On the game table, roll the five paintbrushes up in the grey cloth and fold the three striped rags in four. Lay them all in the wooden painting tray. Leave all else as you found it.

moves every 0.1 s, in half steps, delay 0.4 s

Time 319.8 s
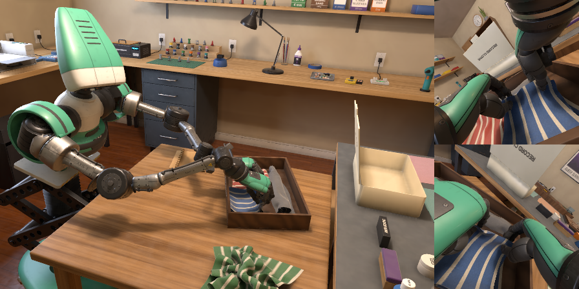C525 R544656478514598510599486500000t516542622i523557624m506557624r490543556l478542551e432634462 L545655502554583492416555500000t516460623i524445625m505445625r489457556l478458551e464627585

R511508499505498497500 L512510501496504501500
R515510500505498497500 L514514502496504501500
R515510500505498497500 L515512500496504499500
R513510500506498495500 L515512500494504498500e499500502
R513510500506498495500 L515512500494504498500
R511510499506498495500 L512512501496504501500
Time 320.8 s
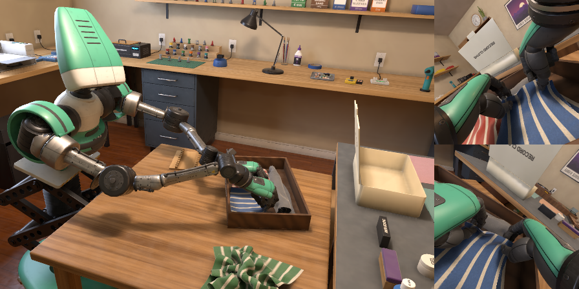C525 R549660478517597517598482502000t516542622i523557624m506557624r490543556l478542551e433632464 L549660502554583485416555501000t516460623i524445625m505445625r489457556l478458551e464628586

hold
R504502499501500498500 L501500498
R508506500501498496500 L502502499498502499500
R510506501503498497500m499493497 L504502501
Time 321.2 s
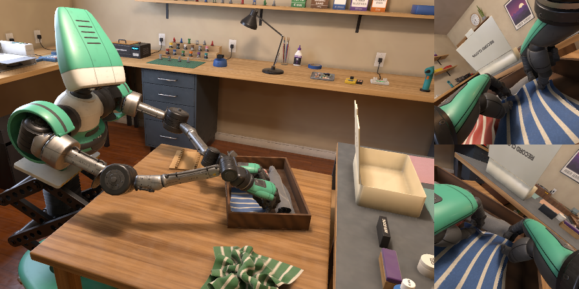C525 R550661478518597518598481502000t516542622i523557624m506557624r490543556l478542551e434631465 L550661502554583484416555501000t516460623i524445625m505445625r489457556l478458551e464628586

R511506499503498497500 L503504503498502501500
R506504500
R502502501501500498500
R500500500
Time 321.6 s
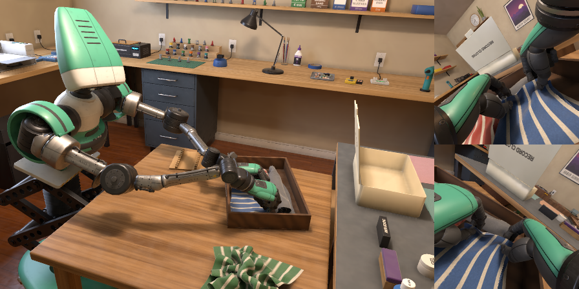C525 R551662478520596519598479503000t516542622i523557624m506557624r490543556l478542551e434631465 L551661501554582483416555502000t516460623i524445625m505445625r489457556l478458551e464628586

hold
Ri499493498m500494497 L500498500t501486495m500507496
R502498499501498498500t500504498i500499499m500499499r500499502l500499501 L504496501500502500500t500494498i499502499m501501498r500500502l501501501
R504494499503498497500t500488501i500510500m501510500r500499504l501498505 L508494500498502499500t499509501i500489500m501489500r500501503l501502505
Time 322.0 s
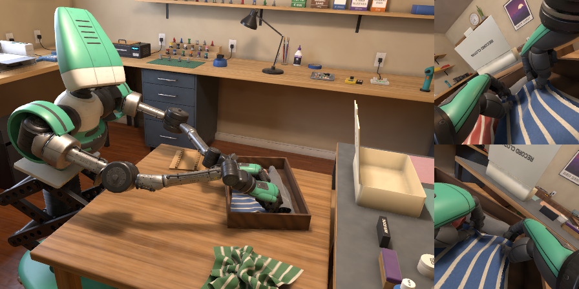C525 R552662478521596520597478503000t516542622i523557625m506557624r490543556l478542551e435630466 L551662502553583481416554502000t516460623i524445625m505445625r489457556l478458551e464629586

R506492500503498497500t499478502i500517501m500517501r500498508l501498508 L510494501498502499500t499520501i500481500m501482500r501502508
R506492500503498497500t499477502i500517501m500517501r500499505 L508494500496504499500t499523501i500482500m500481501r500501505
R507492498504498495500i500509501m500510501 L508492500t499515501m500489501
R507492498504498495500t500494500i500503500m500503500r500500502l500500502 L510494501498504501500t500506500r500500502l500500502
R507494498501498496500 L509492498498504501500
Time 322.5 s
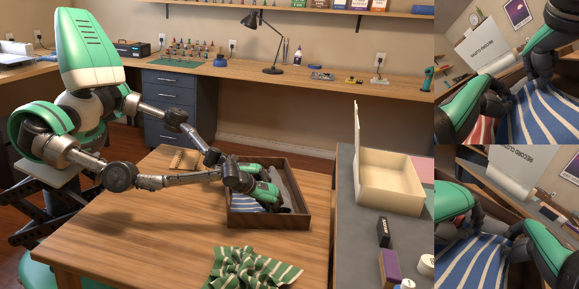C525 R553662478522595521597476503004t516541622i523559624m506559624r490542558l478540552e435630466 L552661502553583481416554502003t516460623i523443625m506443624r490458558l478459553e464628586

R507494498503498497500r500500502 L510494501r500500502
R507492498504498495500 L508494500496502499500r500500502l500500501
R507492498504498495500r500499501 L508492500496504499500
R507494498503498497500r500499501 L510492503498504499500
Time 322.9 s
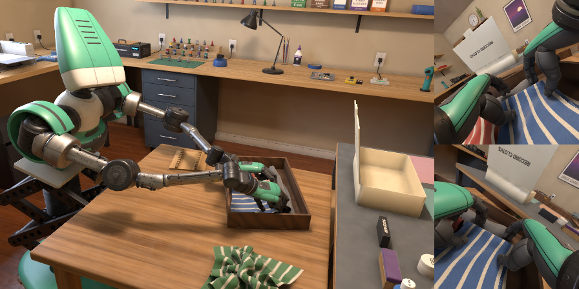C525 R555661477525594524596473504042t515519624i523575626m506575625r490541563l478539559e436628467 L554660502552582478416554503042t515482624i523425625m506425625r490459563l479460557e464628587

R506494500503498497500 L510492503498504499500l501501501
R506492500502498494500 L508494500
R507492498502498494500 L508494500498502501500
R507492498503498497500 L508494500496504501500
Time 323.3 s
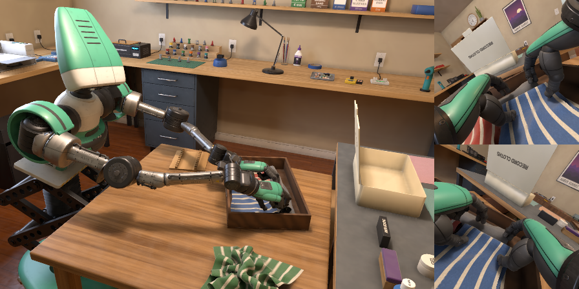C525 R556659477527593526595470505042t515518624i523575625m506575625r490541565l478539560e437626468 L556659501552582475416554504042t515482624i523425625m506425626r490459566l478460558e464628587

R505494497503498497500 L510494501
L506496502
hold
R500498500
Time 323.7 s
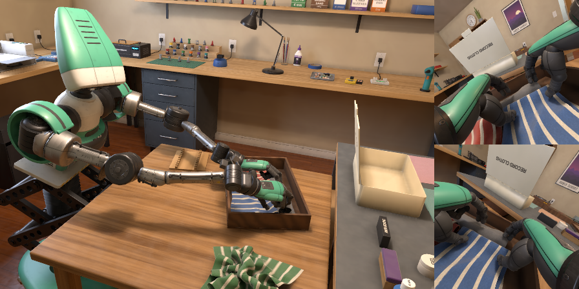C525 R558658477530591528594467506042t515518624i523575625m506575625r490540566l478539560e438623469 L558658502551582473416554505042t515482624i523425625m506425626r490459566l479461559e464627587

hold
hold
hold
hold
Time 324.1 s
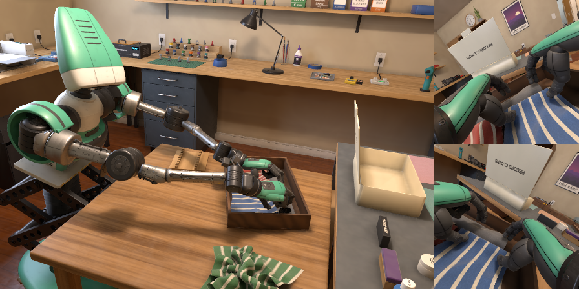C525 R559658477531590530594466507042t515518624i523575625m506575625r490540566l478539560e438620470 L559657502551581471416554505042t515482624i523425625m506425626r490459566l479461559e464627587

R499498502
hold
R499498502
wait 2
R498490499t500497500i500503500m500503500 L498488499t500503500i500497500m500497499
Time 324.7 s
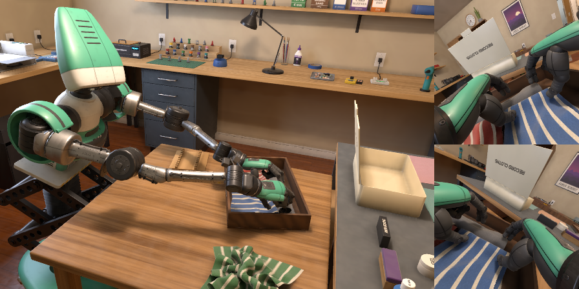C525 R559657477531590530594466507042t515518624i523575625m506575625r490540566l478539560e438620470 L559657502551581471416554505042t515482624i523425625m506425626r490459566l479461559e464627587

R496478499499498502500t500495500i500505500m500505500 L496478499501500502500t500505500i500495500m500495499
R493466496501500504500 L496464501503500503500m500495500e507476504
R489454495500500506500 L493456502505500506500e508470507
R481450494498500508500 L484448506506500508500e508468515
R470446495496500507500 L474448509507504510500e508468523
R457454492493500508500 L463452518511508512500
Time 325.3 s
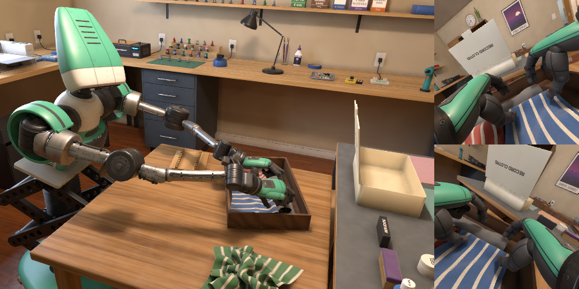C525 R559655477530591530594466507047t515516624i523578625m506578625r490540566l478539560e438620469 L559655502550581471416554506047t515484624i523422625m506422625r490459566l479461559e465626587

R444464492493500510500 L455460525513512514500
R440474493490502512500 L451470525513514514500
R438478492490502512500e474524459 L451476525511516514500
R438478490490500512500 L453478526511516514500
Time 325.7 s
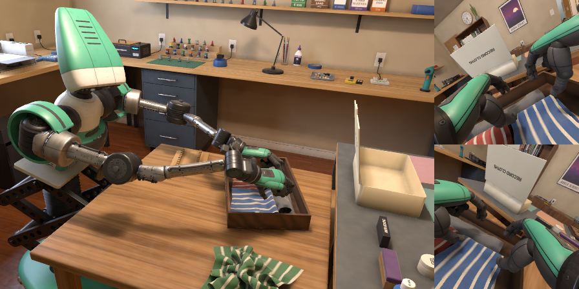C525 R555645476526592528595471507052t515513624i523580625m506580625r490540566l478539560e437623465 L556646503546585474413549508052t515487624i523420625m506419625r490459566l479461559e466619590

R438478490491500510500 L453478526513516514500
R438480492491500510500 L453480526513514514500
R438480492490500512500 L453480524511514512500
R440480491490502512500 L454480522511514512500e495478530
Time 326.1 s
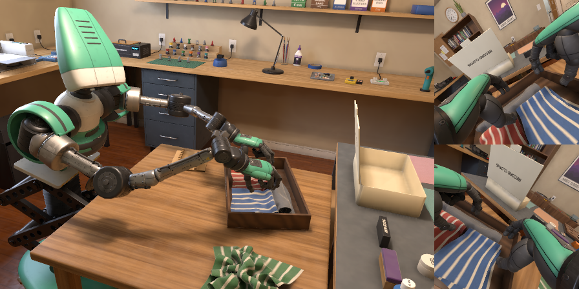C525 R542639474520596522597478507052t515513624i523580625m506580625r490540566l478539560e432630456 L545639508535591478411540520052t515487624i523420625m506419625r490459566l479461559e467615599

R442480491490502512500 L456480523511514514500e497476526
R446482493491500510500 L460480522511512512500
R452484492491500508500 L465484519509512511500
R460486495493500508500 L470486516508510509500
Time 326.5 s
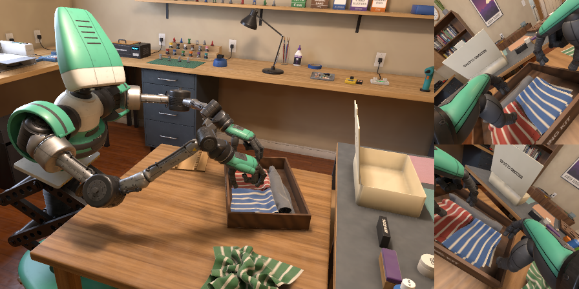C525 R529635471513598514599485508052t515513624i523580625m506580625r490540566l478539560e427633450 L535635513525595482410530533052t515487624i523420625m506419625r490459566l479461559e466612606

R468488495494500507500 L475488514506508508500
R476490497496500505500 L480490511505506506500
R480492496497500503500 L485492508503504505500
L493496504501502502500
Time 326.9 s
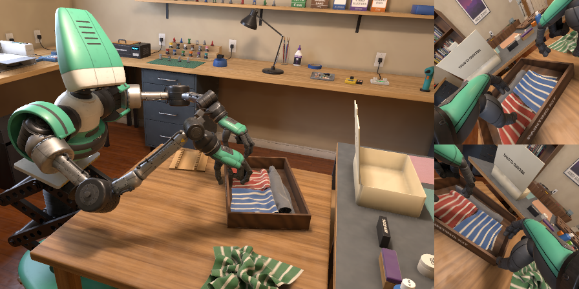C525 R518631469508599507599492507052t515513624i523580625m506580625r490540566l478539560e424634445 L526631518516598487412520543052t515487624i523420625m506419625r490459566l479461559e465608611

R496498499499500502500
hold
hold
B500497498
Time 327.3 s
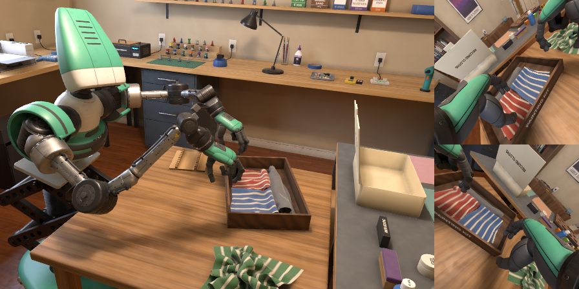C525 R512629468504600504600496507052t515513624i523580625m506580625r490540566l478539560e422633443 L522629520511599490413514547052t515487624i523420625m506419625r490459566l479461559e464607613

B499488494
B497475487
B495462480
B493452473
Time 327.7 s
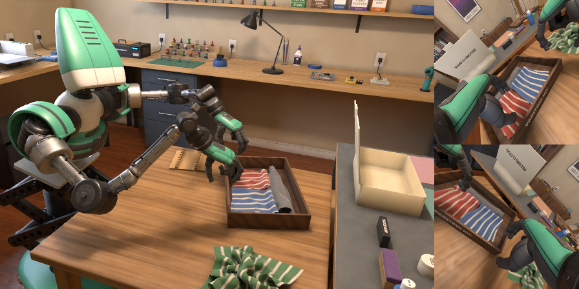C525 R512629468503600504600497507052t515513624i523580625m506580625r490540566l478539560e423633443 L522629520510599490413514548052t515487624i523420625m506419625r490459566l479461559e464606613

B492445470
B491442468
B491442468
B492445470
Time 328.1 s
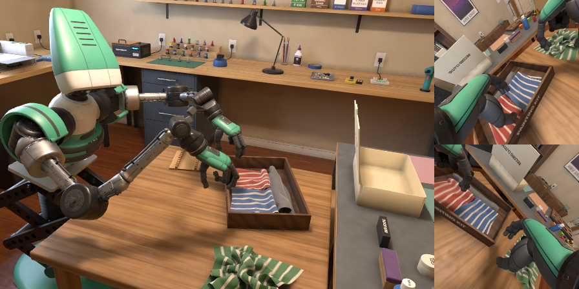C525 R506629455503600503600497504052t515513624i523580625m506580625r490540566l478539560e416633432 L518629507510599489415514551052t515487624i523420625m506419625r490459566l479461559e463607601

B493451473
B494461478
B496472484
B498485492
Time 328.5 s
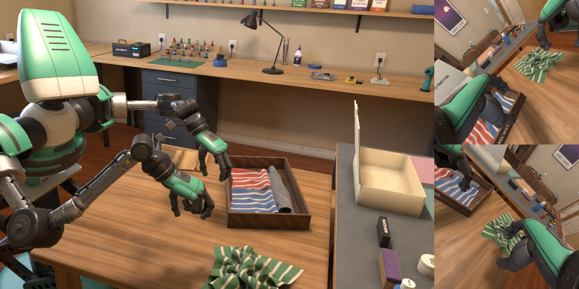C525 R487629419504600503600497495052t515513624i523580625m506580625r490540566l478539560e396633405 L504629469509599489420514558052t515487624i523420625m506419625r490459566l479461559e459607569

hold
hold
hold
hold
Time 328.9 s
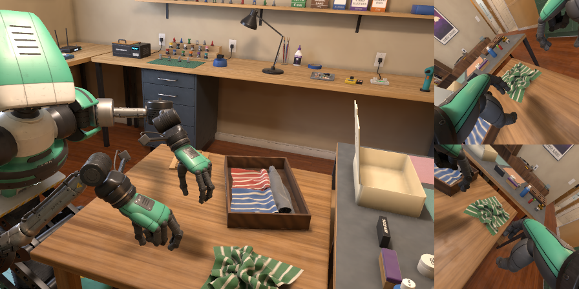C525 R472629394504600504599496488052t515513624i523580625m506580625r490540566l478539560e380633387 L492629443509599489424514564052t515487624i523420625m506419625r490459566l479461559e453606546

hold
hold
hold
R501500502
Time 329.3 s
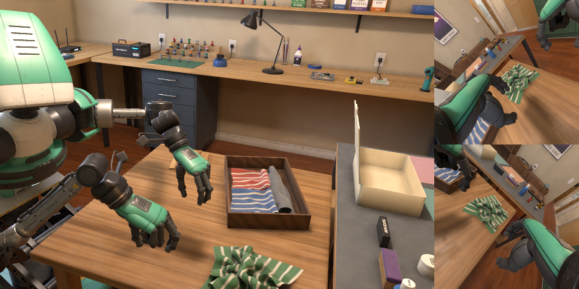C525 R471629394504600503599497488052t515513624i523580625m506580625r490540566l478539560e379633386 L492629443508599488424514564052t515487624i523420625m506419625r490459566l479461559e453606545

R506506502500498500500 L504506499502500501500
R512516501499498502500 L509516496503500503500
R520524504499496504500 L514524496505498504500
R526528505499494504500 L516530494505498504500
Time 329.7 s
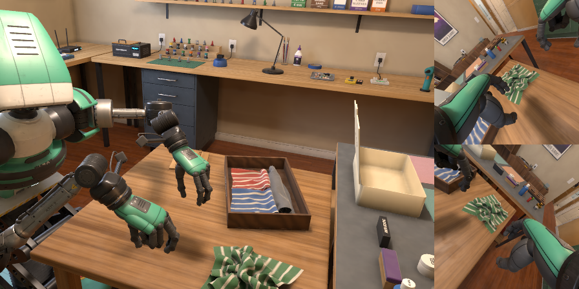C525 R471629393504600503599497488052t515513624i523580625m506580625r490540566l478539560e379633385 L491629442508599488424514564052t515487624i523420625m506419625r490459566l479461559e453606544

R529532506498494501500 L520534495505498506500
R531538507498494501500 L521538494507498506500
R536542506497494503500 L523542492508498507500
R538542507499492504500 L526544491508498507500
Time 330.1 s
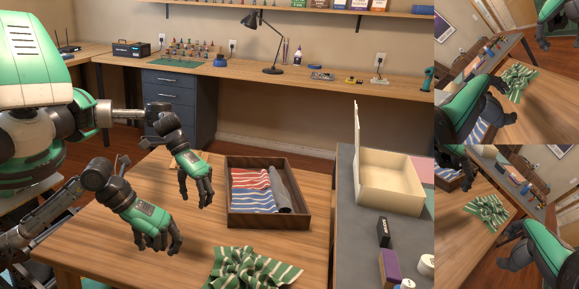C525 R473633393502600503599498489052t515513624i523580625m506580625r490540566l478539560e380633387 L493632441507599490424511564052t515487624i523420625m506419625r490459566l479461559e453607543

R538544507499492504500 L528544491507498506500
R536542506497492503500 L526544491507498506500
R531542507497494503500 L523544492507496504500
R526542503499496504500 L519544493507496504500
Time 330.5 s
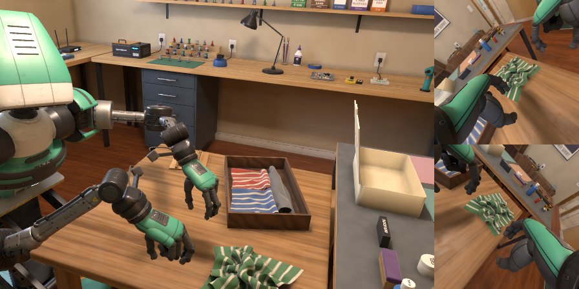C525 R480640395500600501600500494052t515513624i523580625m506580625r490540566l478539560e383633390 L497640440502600496423505563052t515487624i523420625m506419625r490459566l479461559e453609538

R520542502499496504500 L514542494505498504500e498506479
R515538500 L512540495503498503500
R510536501499498502500 L509534496
R508532500 L507532496
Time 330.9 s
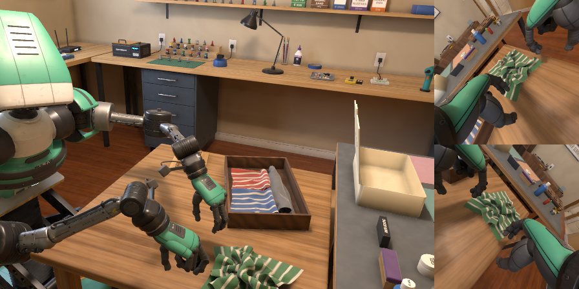C525 R487648396497600500600503499052t515513624i523580625m506580625r490540566l478539560e388632394 L502649439498600500422498562052t515487624i523420625m506419625r490459566l479461559e453612532

R506528502 L505528497500500500500
R502526501 L502526499
R500522500500500500500 L500522500
R500518500 L500516500
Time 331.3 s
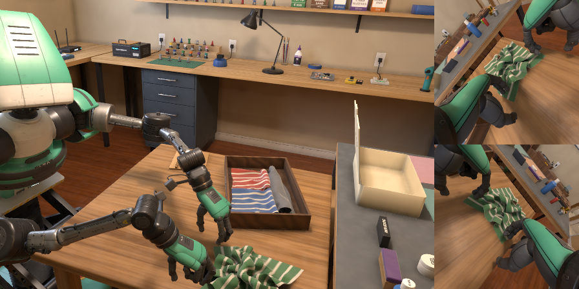C525 R491658396494600500600506502052t515513624i523580625m506580625r490540566l478539560e390632397 L505659438495600504420493560052t515487624i523420625m506419625r490459566l479461559e452614528

R500512500 L500512500
R500508500 L499510502
R498506499
Ri500501500
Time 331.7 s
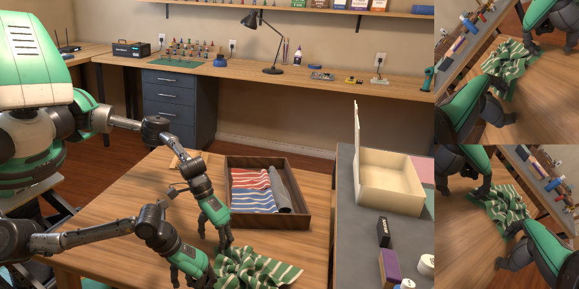C525 R492663396493600500600507502052t515513624i523580625m506580625r490540566l478539560e390634399 L506664437495600504421493560052t515487624i523420625m506419625r490459566l479461559e452617527

Rm500501500 L500504500
hold
R498504499 L499504502m500501500
R493504502i501501500 L495504509501502502500
